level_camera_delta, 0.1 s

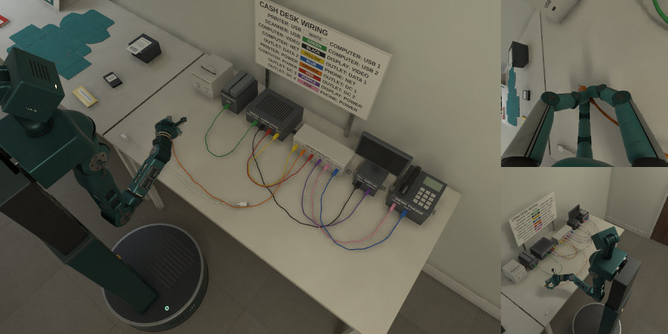R -377 1228 988, -1 67 74, 1 74 -67, 1, tips 0 0 146, 11 6 152, -12 7 151. Base. Camera 1292, -2 85 53, 100 3 0

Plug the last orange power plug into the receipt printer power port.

R501495502500500500505t500506496i476486483m523487484 B500500500
